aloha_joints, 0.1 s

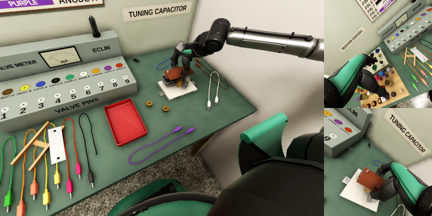R joints 118 86 -118 121 61 -52 47, 492 -333 890, 0 1 -100, 100 -1 0, 51, tips 15 13 124, 24 79 125, 6 79 125, -10 41 57, -22 41 52. L joints 86 127 -51 140 105 -66 20, 320 378 1071, 0 0 -100, -100 0 0, 96, tips 15 12 123, 21 -106 124, 4 -106 125, -13 -107 122, -28 -104 102. Torso joints 219. Base. Head -28 47. Camera 135 -37 1258, 48 -32 -82, -46 -89 7
[1.494, 2.223, -0.894, 2.444, 1.838, -1.153, 0.342, 1.00, 0.015, 0.012, 0.123, 0.021, -0.106, 0.124, 0.004, -0.106, 0.125, -0.013, -0.107, 0.122, -0.028, -0.104, 0.102, 2.057, 1.492, -2.066, 2.105, 1.058, -0.915, 0.812, 0.53, 0.015, 0.013, 0.124, 0.024, 0.079, 0.125, 0.006, 0.079, 0.125, -0.010, 0.041, 0.057, -0.022, 0.041, 0.052, 0.219, 0.000, 0.000, 0.000, -0.481, 0.820]

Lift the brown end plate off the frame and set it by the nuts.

[1.495, 2.224, -0.894, 2.444, 1.839, -1.153, 0.341, 1.00, 0.015, 0.012, 0.123, 0.021, -0.106, 0.124, 0.004, -0.106, 0.125, -0.013, -0.107, 0.122, -0.028, -0.104, 0.102, 2.075, 1.500, -2.041, 2.112, 1.091, -0.947, 0.789, 0.38, 0.016, 0.031, 0.122, 0.022, 0.070, 0.124, 0.007, 0.070, 0.123, -0.010, 0.041, 0.057, -0.021, 0.041, 0.052, 0.219, 0.000, 0.000, 0.000, -0.481, 0.820]
